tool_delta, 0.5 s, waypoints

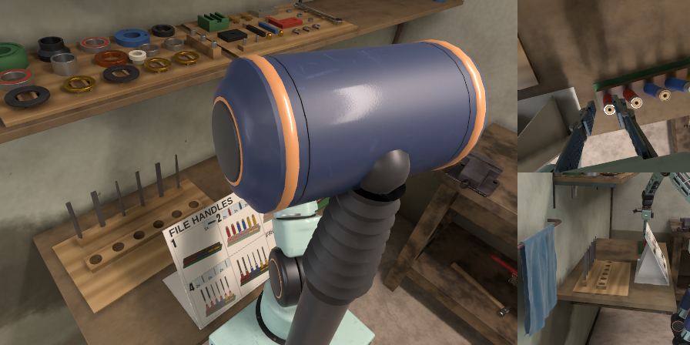R 214 794 901, 0 100 0, 73 0 68, 38. Base. Camera 942, 6 65 75, 100 -9 0

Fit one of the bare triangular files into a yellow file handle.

R580337472500511499500 B500500500
